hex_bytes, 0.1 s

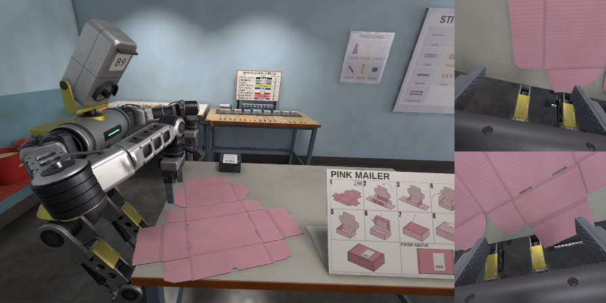R -153 371 562, 0 100 0, -1 0 -100, 110. L -148 378 870, 0 100 0, -1 0 -100, 110. Base. Camera 541, 1 39 92, 100 -4 0

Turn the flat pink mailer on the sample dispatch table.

90982084D84884998E5D180F87A84D7DF8166C75D1800800800
